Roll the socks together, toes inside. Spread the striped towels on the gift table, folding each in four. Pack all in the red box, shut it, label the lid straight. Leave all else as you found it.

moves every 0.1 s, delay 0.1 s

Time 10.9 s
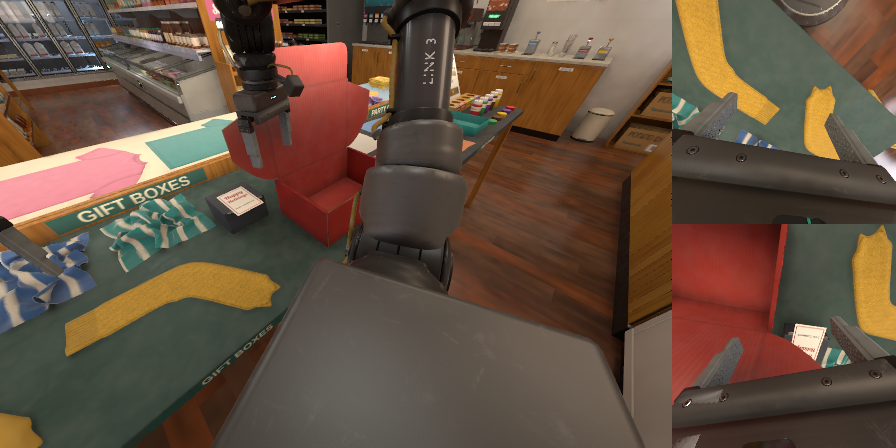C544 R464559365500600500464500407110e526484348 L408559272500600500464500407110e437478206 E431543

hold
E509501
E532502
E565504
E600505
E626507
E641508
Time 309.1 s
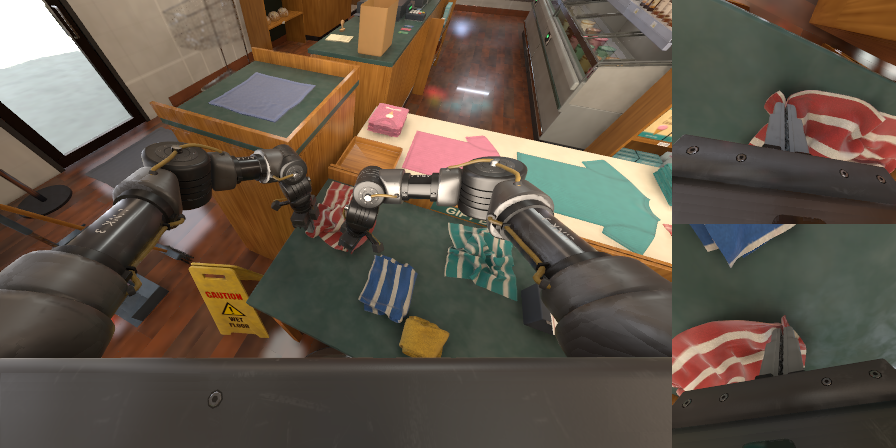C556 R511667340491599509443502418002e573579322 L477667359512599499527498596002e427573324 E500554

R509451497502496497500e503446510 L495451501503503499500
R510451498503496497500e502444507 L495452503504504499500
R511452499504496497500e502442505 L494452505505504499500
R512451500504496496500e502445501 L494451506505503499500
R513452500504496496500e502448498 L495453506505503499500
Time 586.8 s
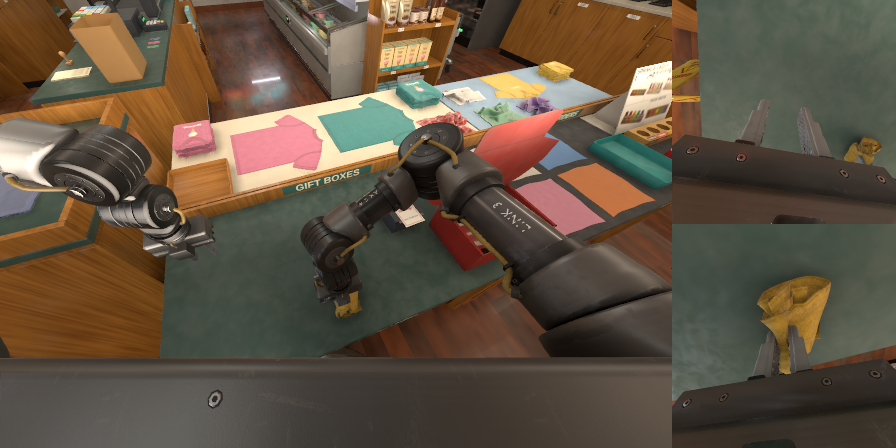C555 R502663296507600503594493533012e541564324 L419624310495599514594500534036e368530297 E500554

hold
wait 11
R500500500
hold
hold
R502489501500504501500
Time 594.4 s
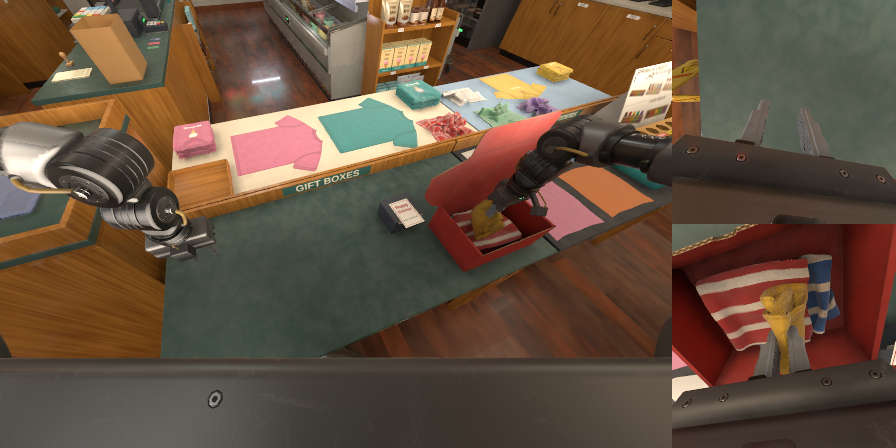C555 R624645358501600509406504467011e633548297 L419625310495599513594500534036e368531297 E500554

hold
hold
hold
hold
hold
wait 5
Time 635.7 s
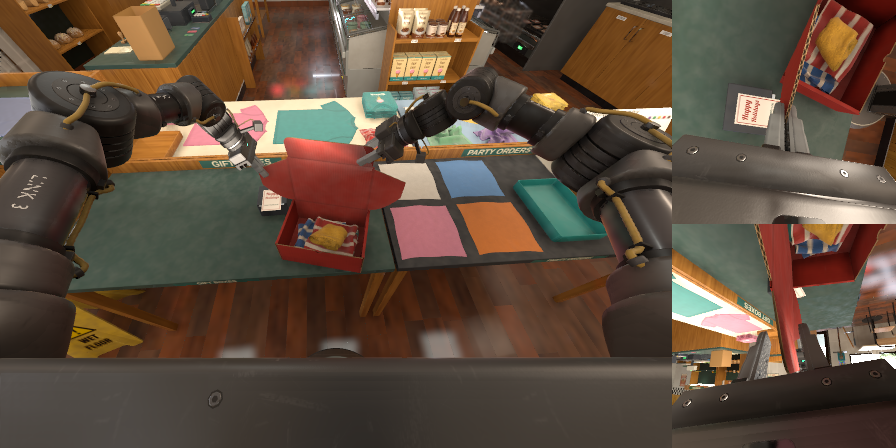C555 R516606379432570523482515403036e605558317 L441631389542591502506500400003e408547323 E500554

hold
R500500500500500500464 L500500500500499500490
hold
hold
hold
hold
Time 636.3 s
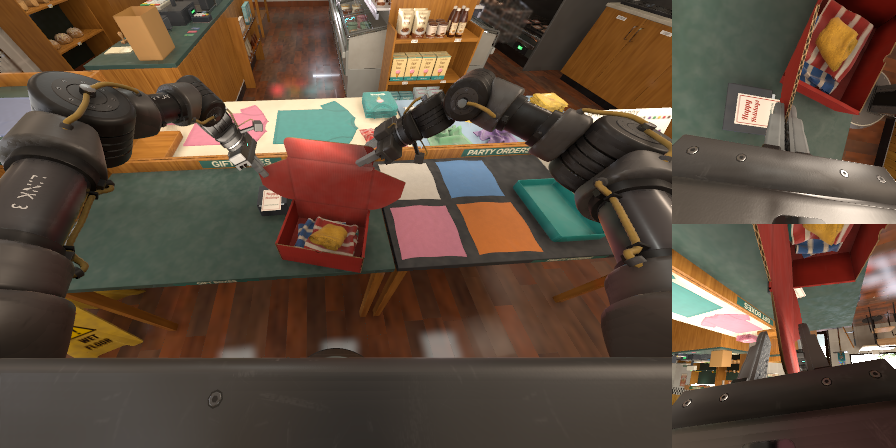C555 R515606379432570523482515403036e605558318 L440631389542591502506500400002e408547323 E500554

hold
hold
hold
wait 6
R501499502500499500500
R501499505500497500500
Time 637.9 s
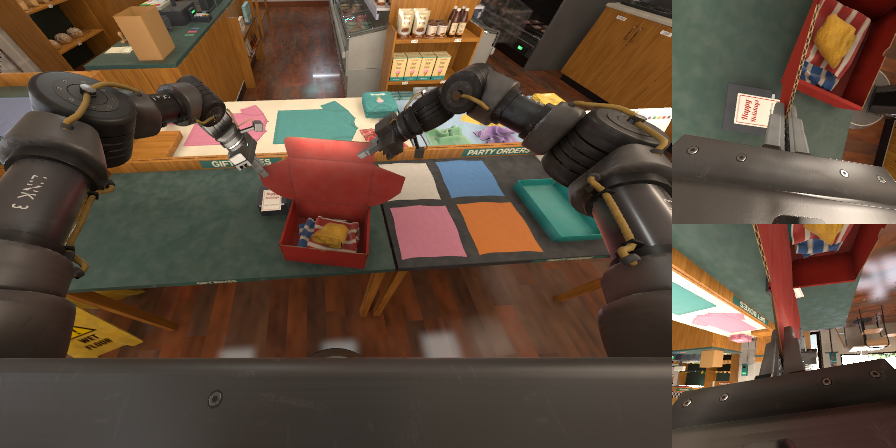C555 R516606383431570518488514402002e600556320 L440631389542591502507499400002e408547323 E500554

R501500512499495500500
R500500512500495500500
R500500512500494500500
R500501512499494500500
R500500512500494499500
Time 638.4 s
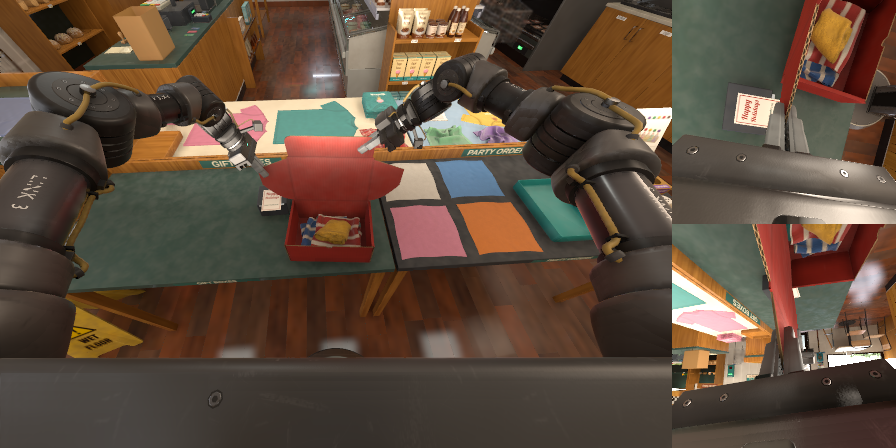C555 R516606389429570510499513401002e590552324 L440631389542591502507499400002e408547323 E500554

R499500509500496499500
R499500507500497499500
hold
R500500501
hold
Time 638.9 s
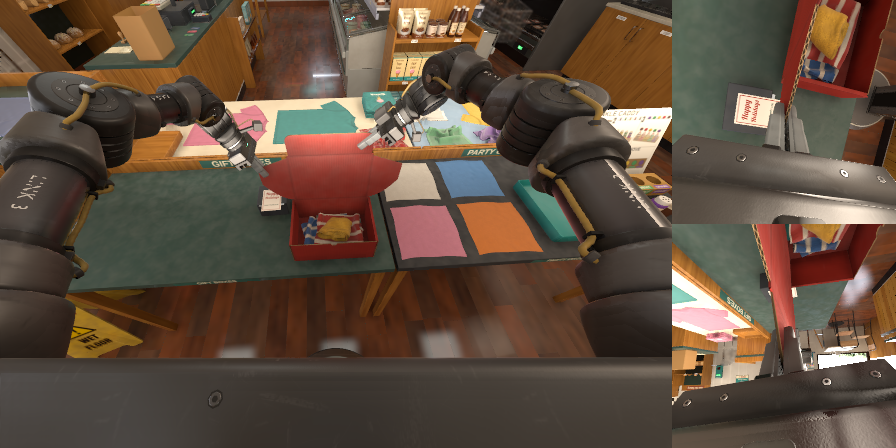C555 R516606393428570504506512401002e578549326 L440631389543590502507499400002e408547323 E500554

hold
hold
R500501499503500499500
R500501498506500499500
R500501497510500500500
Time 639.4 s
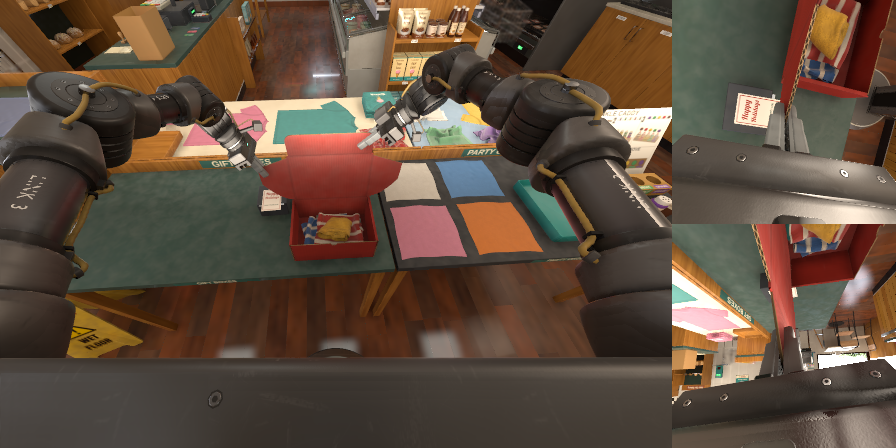C555 R516606393428570505506513401002e579549326 L440631389542590502507499400002e408547323 E500554

R501501497512500500500
R500501497514499500500
R500501497514499501500
R500501496514500501500
R500501496514500501500 L500500500500500500500
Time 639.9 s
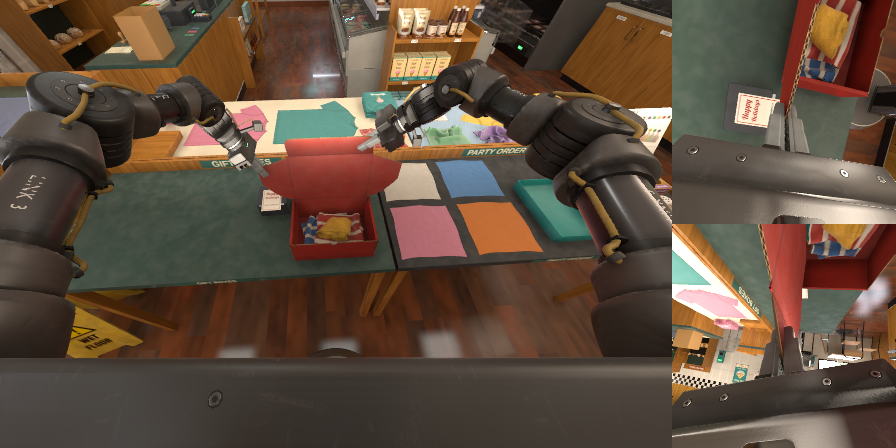C555 R516606392428568517506530405002e595555322 L440631389542591503507500400002e408547323 E500554

R500501497514499502500
R500501497514499502500
R500501497514499502500 L500500499
R500502497515500502500
R500502497515500502500
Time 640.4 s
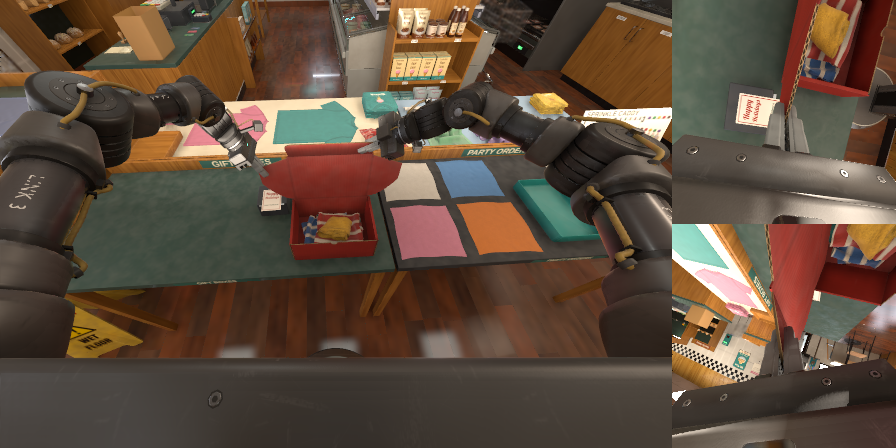C555 R517607390428560533506553415002e605561317 L440631390542591503507501400002e407547323 E500554

R500502497515500502500
R500502498514499502500
R500502498514499502500
R500502498514500502500
R500502497514500502500
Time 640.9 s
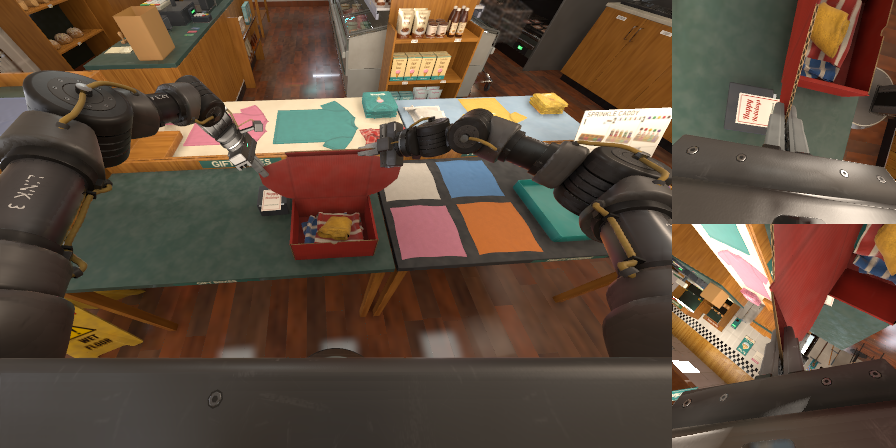C555 R517608389427550546505571430002e612568312 L440631389542591503507501400002e407547323 E500554

R500502498511500501500
R499501499508500501500e505507495
R499500500505499501500
hold
hold
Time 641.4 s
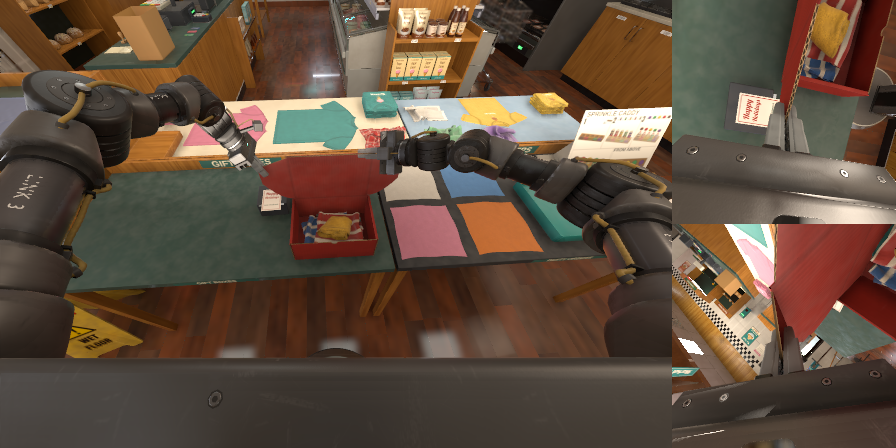C555 R517609388426542553504581442002e615573309 L440631390541591504507501400002e407546323 E500554

R500499499501500501500
hold
hold
hold
R499500500504500501500
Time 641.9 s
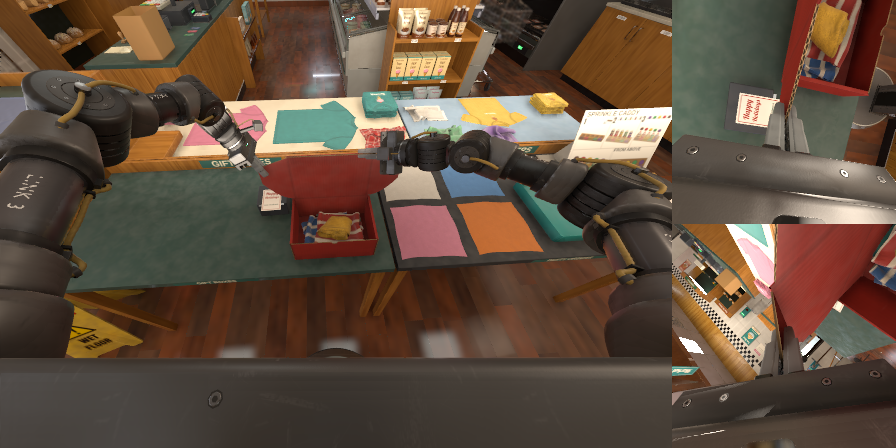C555 R517609388426541553504582442002e615573309 L440631389542591503507501400002e407546323 E500554

R499501499507500501500
R500502498511500501500
R500502498513500501500 L501500499
R500502498513500502500
R500502499513500502500
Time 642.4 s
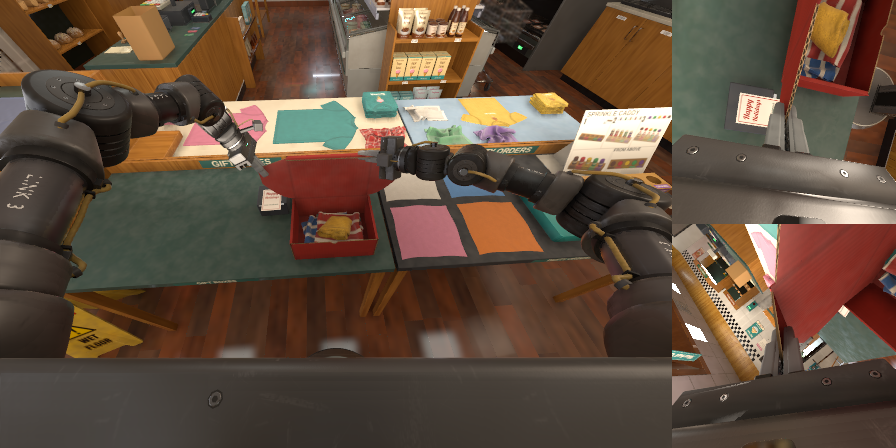C555 R517610387426533558503589454002e616577307 L440631390541591504507501400002e407546323 E500554

R499502499514499502500
R499503499514499501500
R499502498514500501500
R499503498514500502500
R499503499514500502500
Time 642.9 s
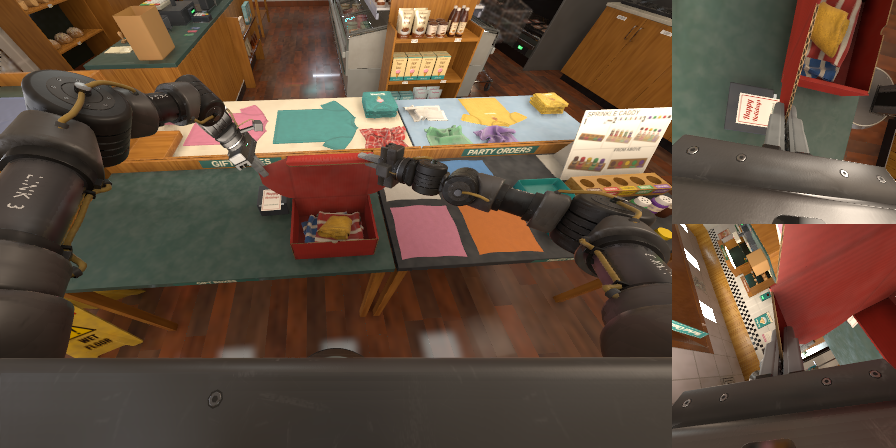C555 R517611387425518564502597475002e617585304 L440631390542591504507501400002e407546323 E500554

R499503499514499502500
R499502499514500501500e494513497
R499502499514500501500
R499502500514500501500
R499503500514499502500
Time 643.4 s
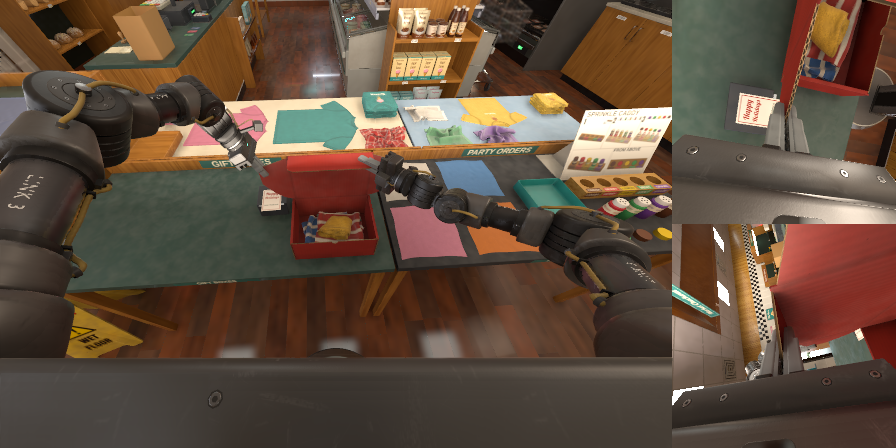C555 R517613387425504566501600495002e615592301 L440631390542591503507501400002e407547323 E500554

R499503500514500502500
R499502499514500502500
R499502500514500501500
R499502500514500501500
R498502500514500501500
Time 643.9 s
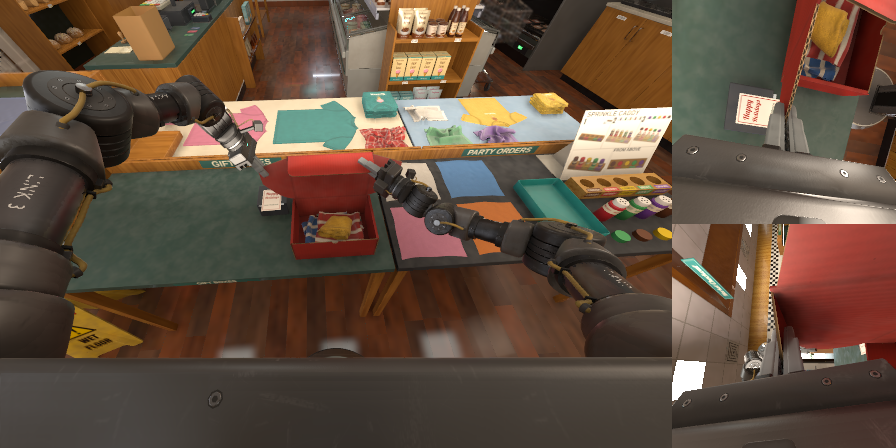C555 R517615387425486565499598520002e610600299 L440631389542591503507501400002e407547323 E500554

R499502500513500501500
R499502500511500501500
R499501500508500501500
R499500500505500501500
hold
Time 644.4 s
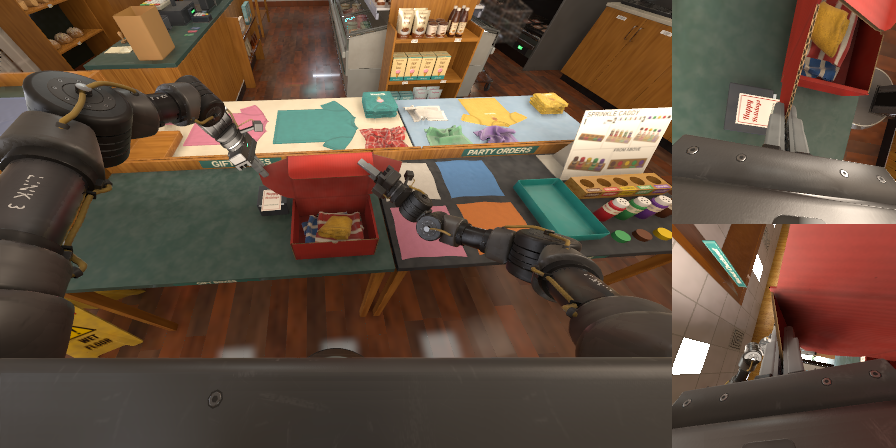C555 R517616387425475561498593537002e604605299 L440631389542591503507501400002e407547323 E500554

hold
hold
R500499499498500500540
R501498498496500500540
R502498497494499500540
R503500496494499500534
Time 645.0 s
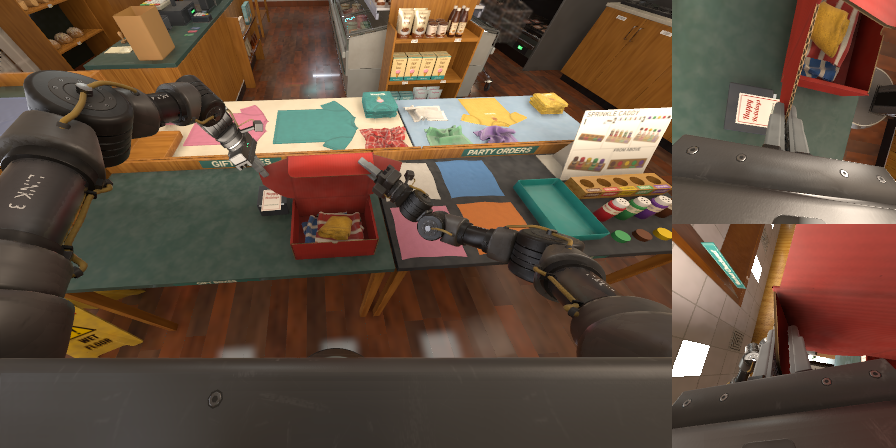C555 R517615387425476562498594533019e605605299 L441631390541591503507501400002e407547323 E500554

R503500497494500500500
R503500498494500500500
R502499498496500500500
hold
hold
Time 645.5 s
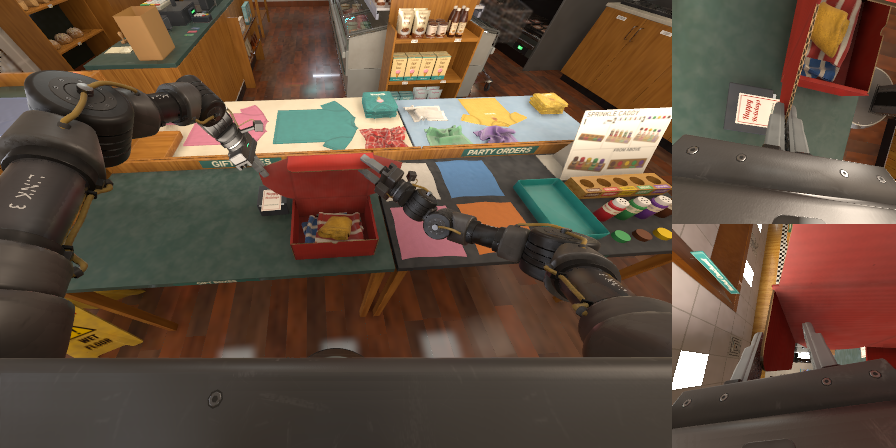C555 R518615385425482564498597525046e610602298 L440631390541591503507500400002e408547323 E500554

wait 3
R502499498497500500500
R505498496494500499500
R509497493490500499500
R511496490488500499500
R512495489487500499500
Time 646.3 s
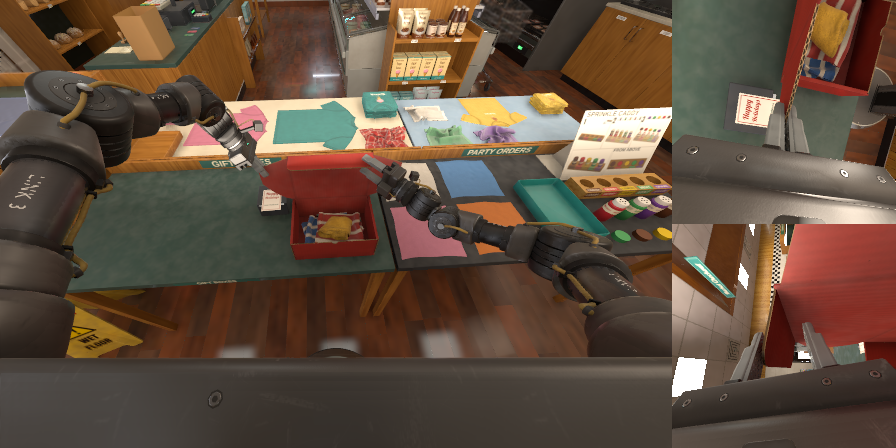C555 R520615384425488565499598517046e614600297 L440631389541591503507500400002e408547323 E500554

R511495489487500499500e521480496
R509497491489500499500
R507498494492499500500
R503499497496499500500
R501499499
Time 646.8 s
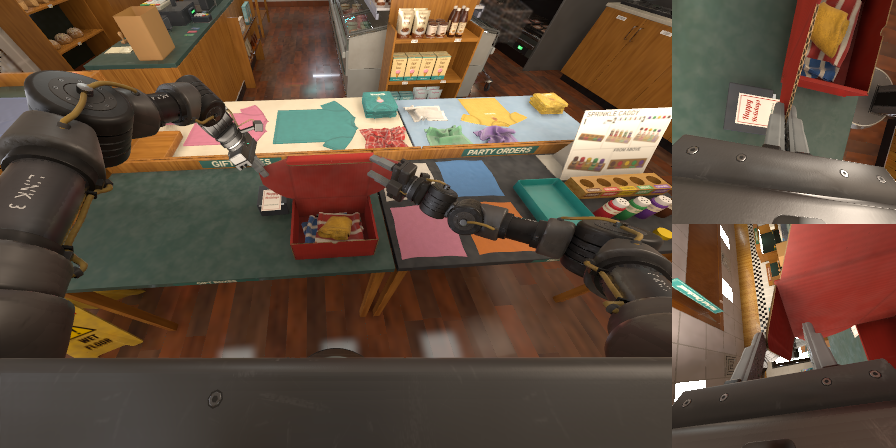C555 R525613379425502566500600498046e623592295 L440631390542591503507500400002e407547323 E500554

hold
hold
R505495495496500500494
R511490490491500499500
R519484485486500499500
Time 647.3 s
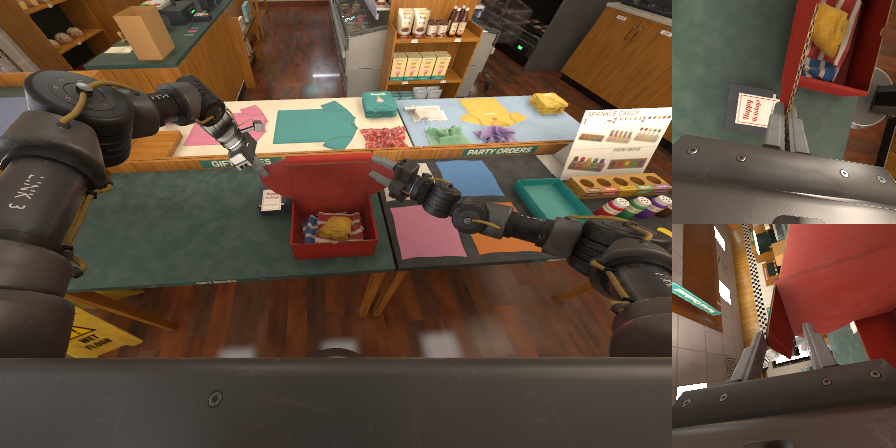C555 R526611378425504566500600493046e624591294 L440631389542591503507500400002e408547323 E500554

R521483482484499498500
R521486486487497497500
R518491492492494495500
R516496497500491492500
R516498500507488490500
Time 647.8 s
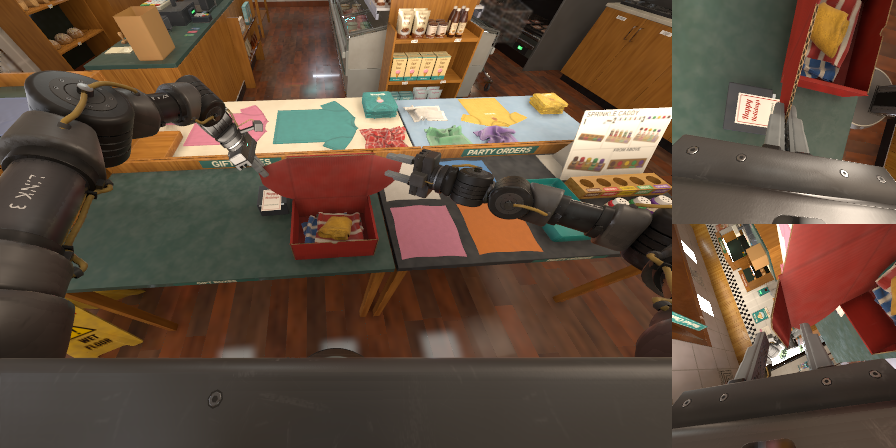C555 R536605372423521560506596474040e635578290 L440631390542591503507500400002e407547323 E500554

R515499501510486490500
R515499501510486490500
R514498502511486490500
R514499502511486490500
R513500503510486490500
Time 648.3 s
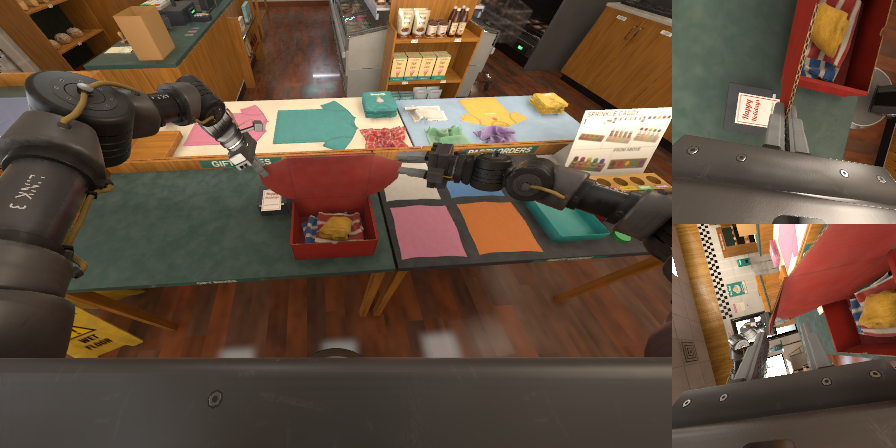C555 R543605372415525547525597492040e637571289 L440631389542591503507500400002e408547323 E500554

R512500504510486490500
R511500504511486490500
R511501504511486490500
R510501504510486490500
R509501505510486490500
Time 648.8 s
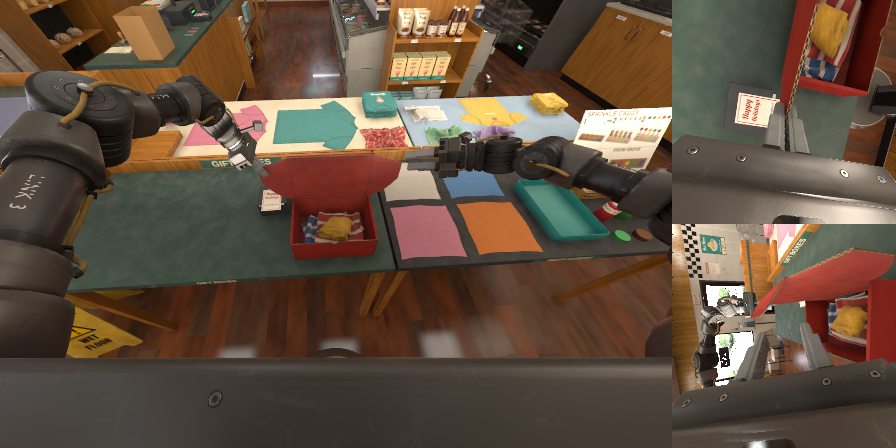C555 R549605374411534530541589520040e636564293 L440631389542591503507500400002e408547323 E500554

R508502505510486490500
R506501505511486490500
R505502504510487490500
R504502504510487490500
R503502505510486490500
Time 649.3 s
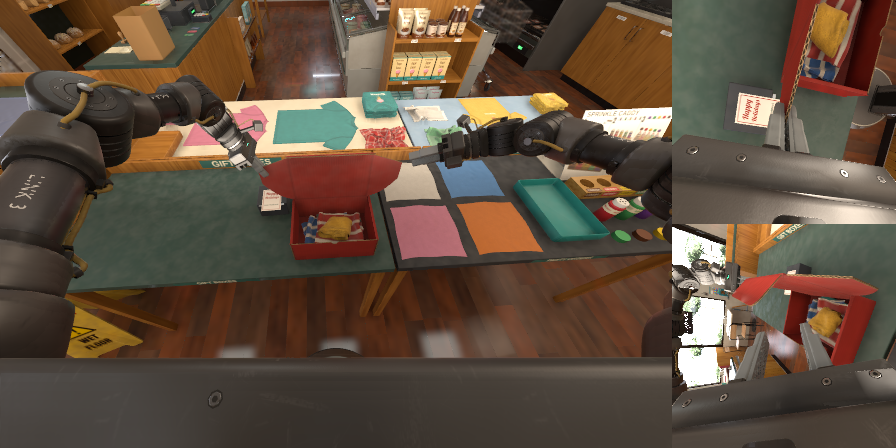C555 R553606377412545516547576545040e630556300 L440631389542591503507500400002e408547323 E500554

R503502507511486490500
R503502508511486490500
R503503508510487490500
R502503508510487490500
R502504509510487490500
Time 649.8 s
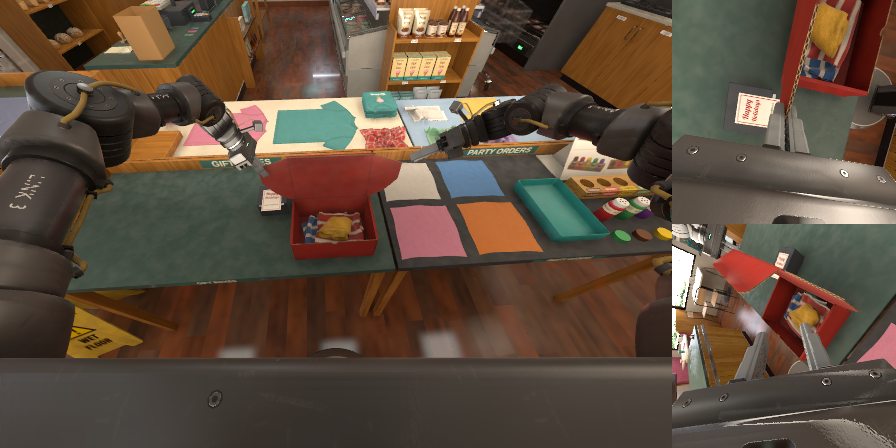C555 R554607380418557505544558569040e620547309 L440631389542591503507500400002e408547323 E500554

R503504510511486490500
R503504510511486490500
R502503510511486489500
R502504510510486489500
R502504511511486490500
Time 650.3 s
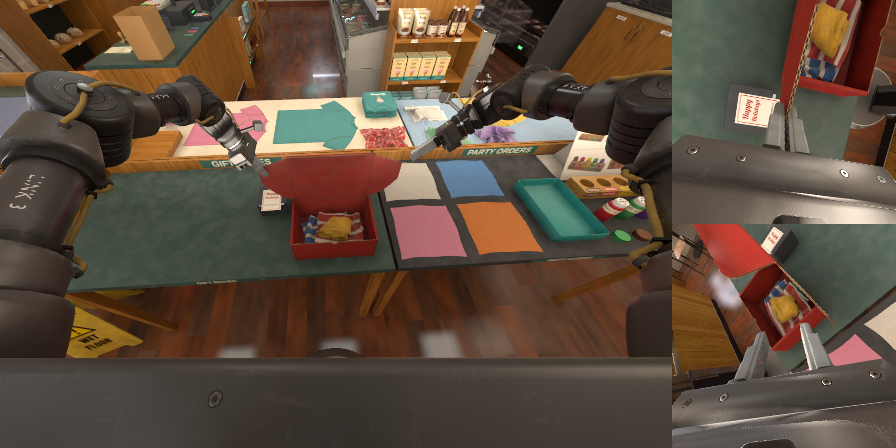C555 R556609385429570498534536587040e607541316 L440631389542591503507500400002e407547323 E500554

R502505511511487490500
R501504511511487490500
R500505511510486490500
R498508511510486490500
R497509511510487490500e474503509
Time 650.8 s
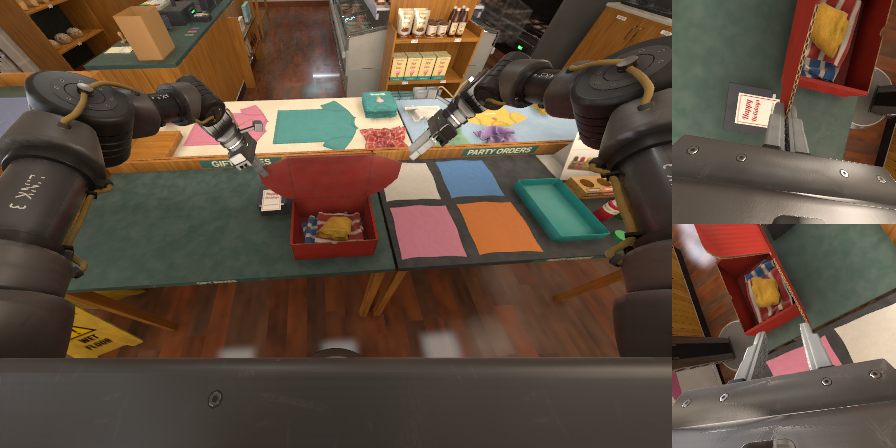C555 R556611390441581497518517597040e595537321 L440631389542591503507500400002e407547323 E500554

R496510512511487490500e474505508
R495510511510487490500e474505507
R496508509508489492500e480504505
R497505507506492494500e486502503
R498503504504496497500e493502501
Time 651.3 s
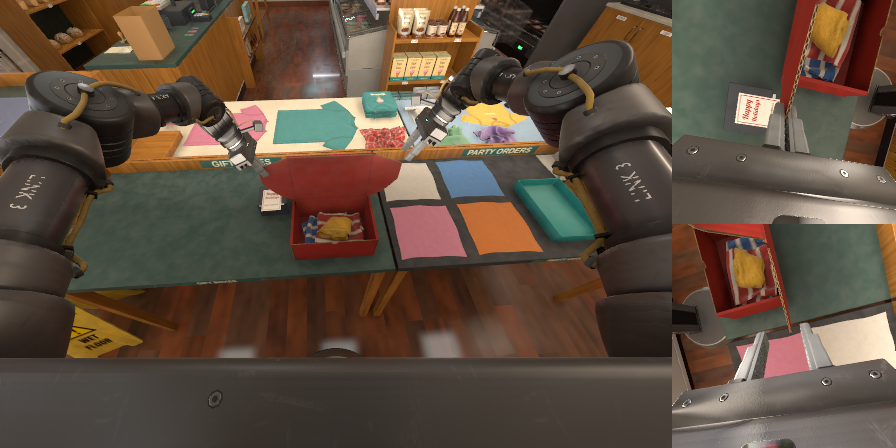C555 R555616396456590500496498600040e583539324 L441631389542591503507500400002e408547323 E500554

Re498501501
hold
hold
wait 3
R498505500
R495511500
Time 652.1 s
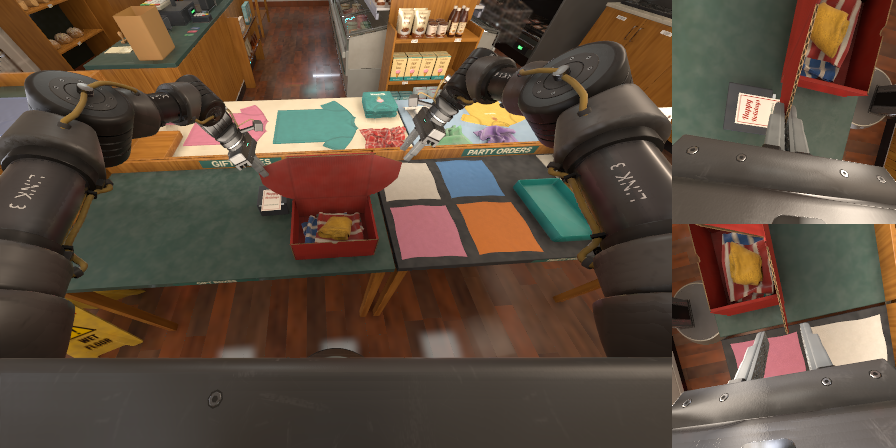C555 R554616396458591501494496600040e581540325 L440631389542591503507500400002e408547323 E500554

R491518499
R489522499
R488525499
R489524500e489521503
R491519500
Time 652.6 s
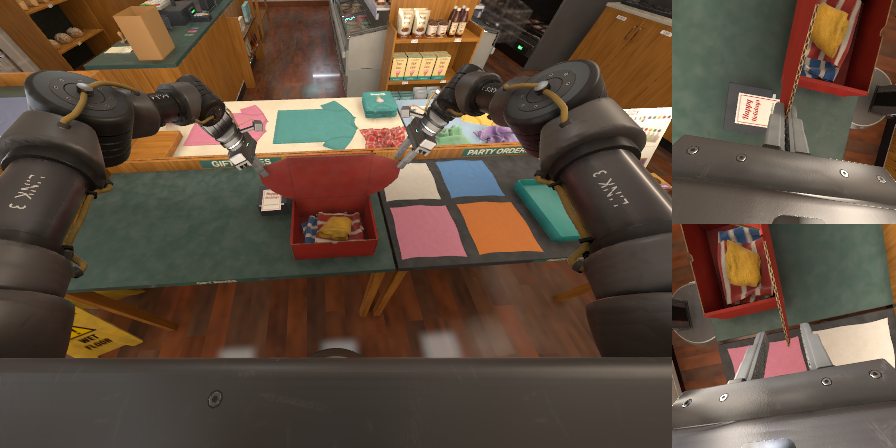C555 R550625396458591501493496600040e578545326 L440631389542591503507500400002e408547323 E500554

R494513500
R497507500
hold
hold
hold
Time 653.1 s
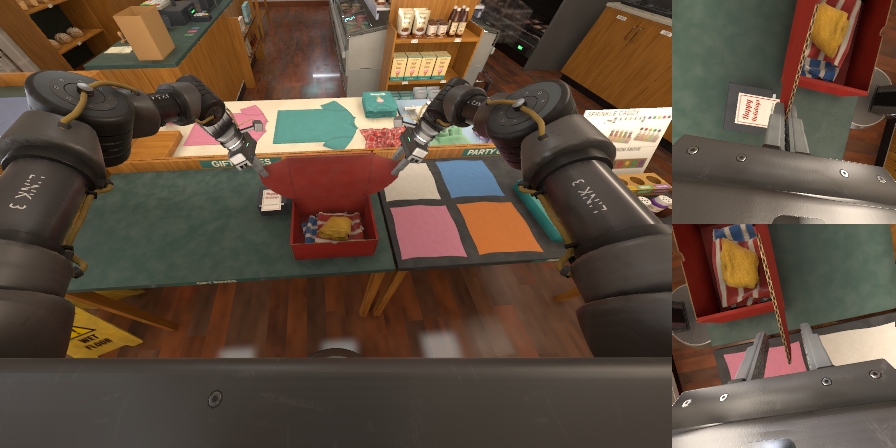C555 R547631396458591501494496600040e575551326 L440631389542591503507500400002e408547323 E500554

R500499500500500500460
hold
hold
hold
hold
hold
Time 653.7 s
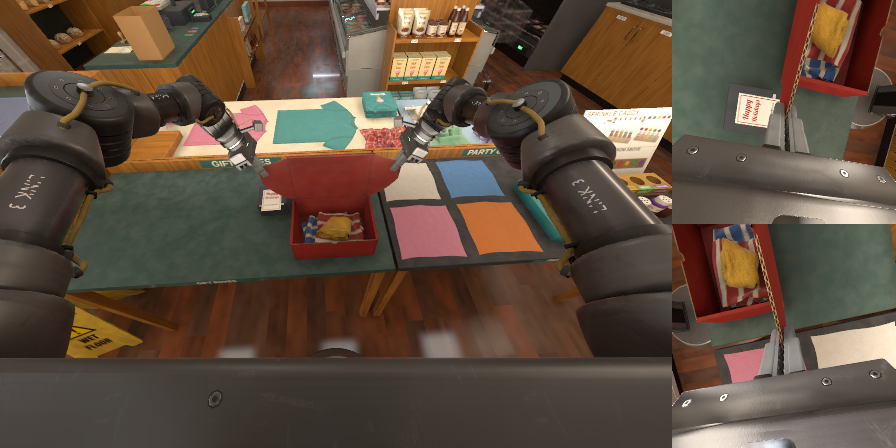C555 R547631396458591500494496600003e575551326 L440631390542591503507501400002e407547323 E500554

hold
hold
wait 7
R500500502
hold
hold
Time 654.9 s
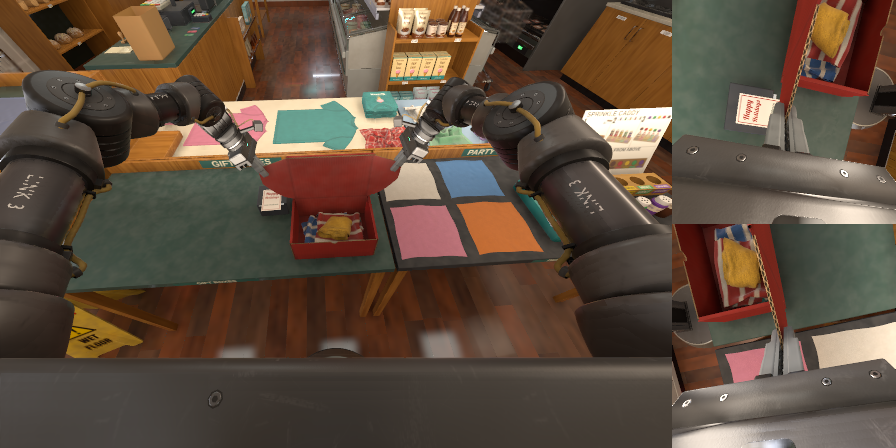C555 R547631396458591500494497600002e574551327 L440631390542591504507501400002e407547323 E500554

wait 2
R500500500501503500500 L500500498500498499500
R500500498501505500500 L501500496501495499500
R500501496501509501500e520491497 L501501493502491499500
R500501494501511501500e525492496 L502501492502489499500
R499501493501513501500e529493494 L502501492502488499500
